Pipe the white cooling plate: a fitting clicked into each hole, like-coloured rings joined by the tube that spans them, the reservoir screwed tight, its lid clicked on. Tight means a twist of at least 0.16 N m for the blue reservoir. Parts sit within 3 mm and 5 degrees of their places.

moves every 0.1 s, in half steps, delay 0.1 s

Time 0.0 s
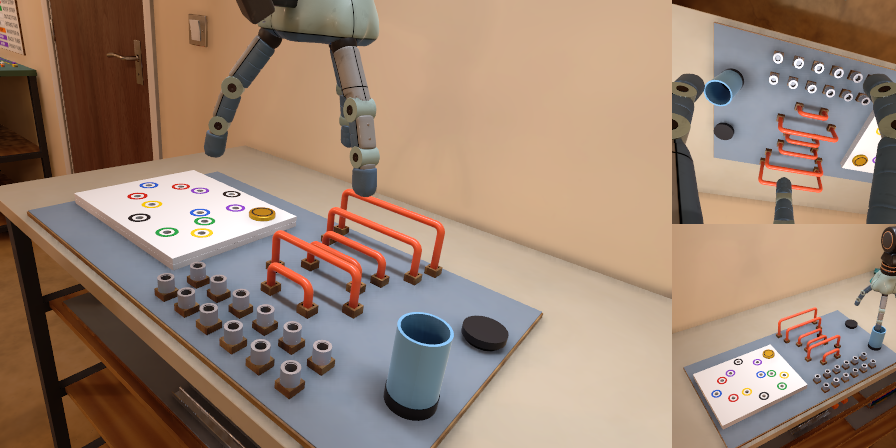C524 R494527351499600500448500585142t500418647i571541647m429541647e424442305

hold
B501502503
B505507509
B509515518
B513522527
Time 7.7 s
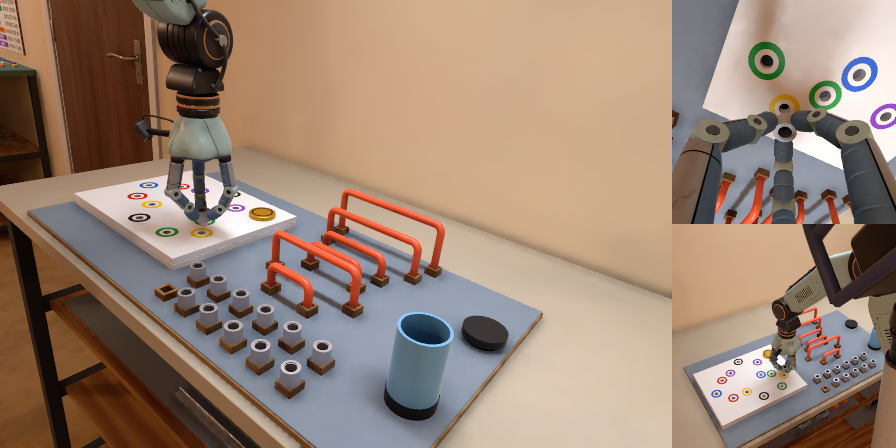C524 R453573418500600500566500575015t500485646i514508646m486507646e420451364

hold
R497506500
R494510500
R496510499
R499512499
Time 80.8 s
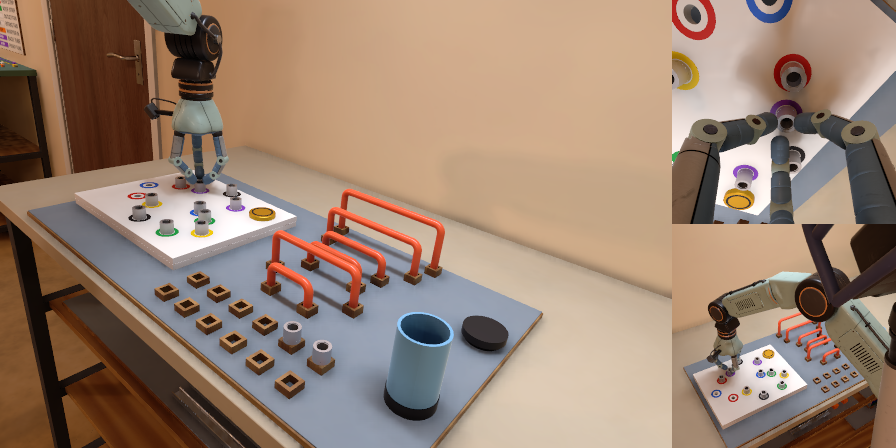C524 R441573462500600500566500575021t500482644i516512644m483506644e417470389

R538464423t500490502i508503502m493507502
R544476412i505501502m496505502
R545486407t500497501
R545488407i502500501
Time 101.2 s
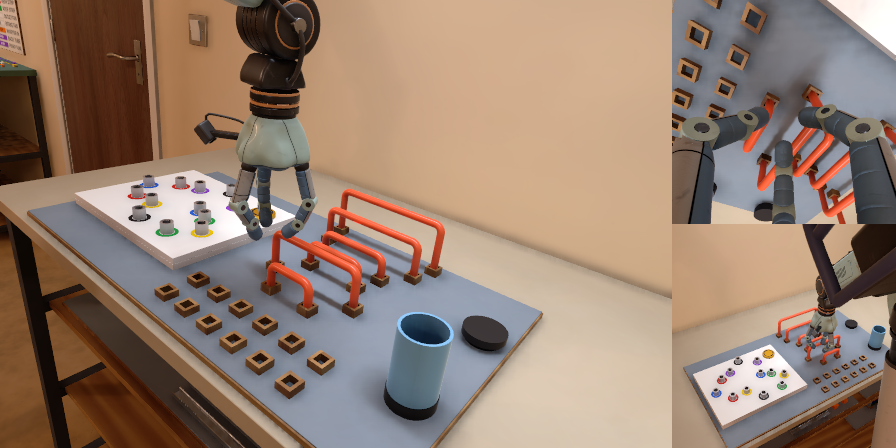C524 R485566389499600501566500575031t500476647i520512646m479512647e430449351

R531524468
R514522486
R504512496
R501504499499500499500
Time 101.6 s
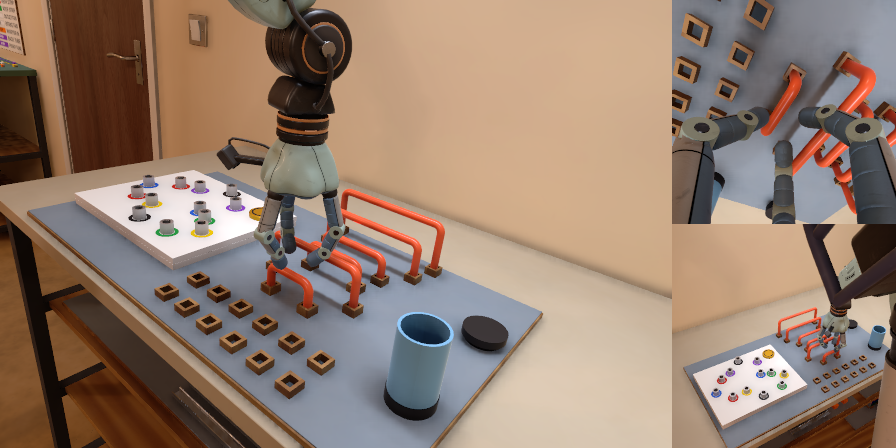C524 R491571383500600501566500575031t500476647i520512646m479512647e434451351

R500500500
hold
R500502500
R497512497500502500500
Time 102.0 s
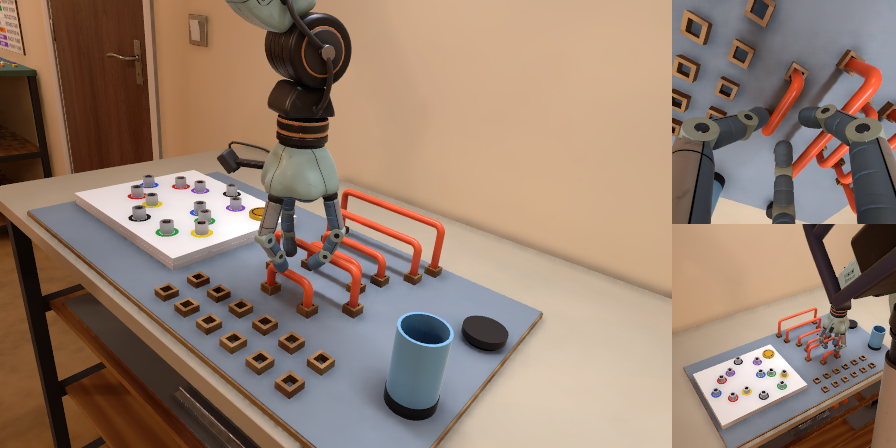C524 R491571383500600500566500575031t500476647i520512646m479512647e434451351

R494522497
R496522499
R497518497
R497512497
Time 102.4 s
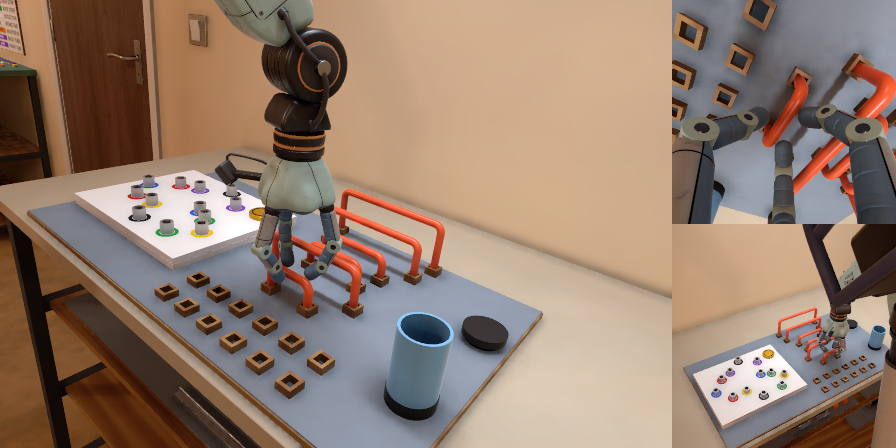C524 R490576382500600500567500574031t500476647i520512646m479512647e435453352

R496504496
hold
hold
hold
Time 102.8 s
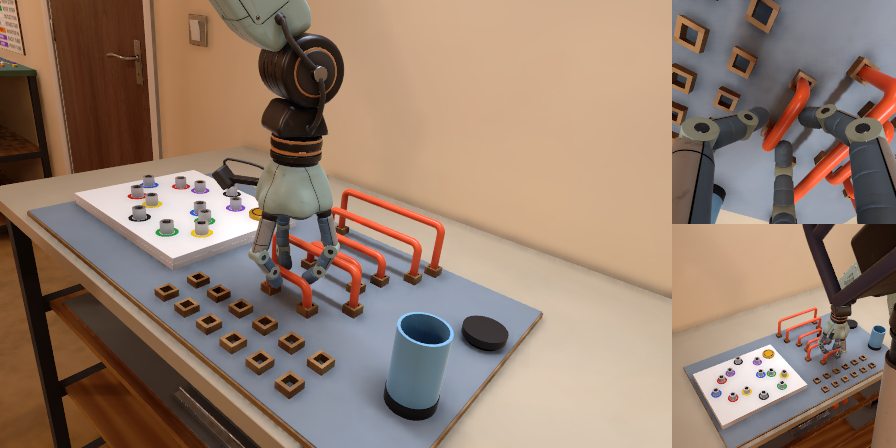C524 R490576382500600500567500574031t500476647i520512646m479512647e435452352

Rt500504501
hold
hold
Rt500504501
Rt500504501
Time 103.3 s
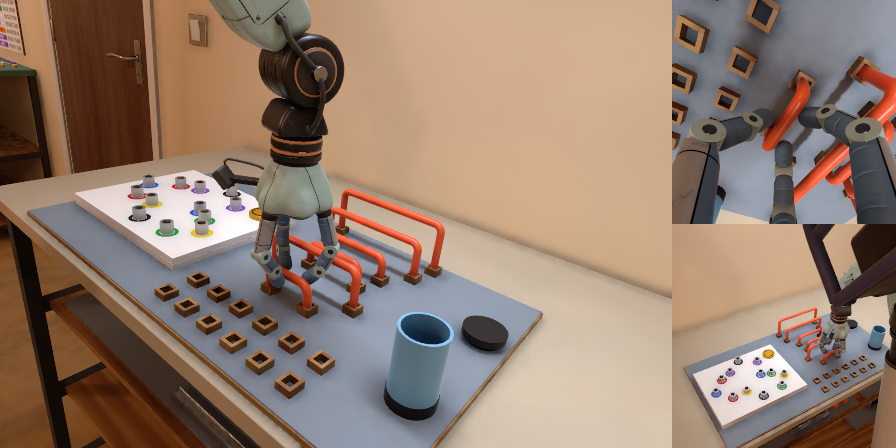C524 R490576382500600500567500574028t500480648i520512646m479512647e435452352

Rt500505500
Rt500507499
Rt500507498
Rt500507498
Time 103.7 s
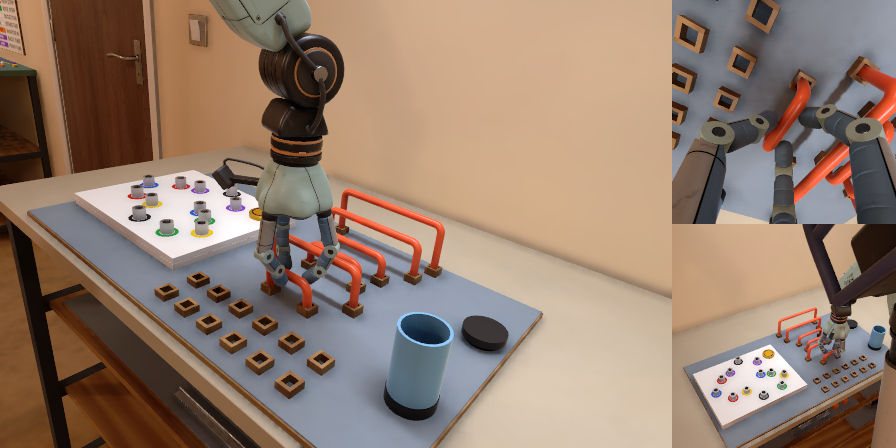C524 R490576382500600500567500574025t500487648i520512646m479512647e435452352

Rt500508497
Rt500509497
Rt500509496
R500498500
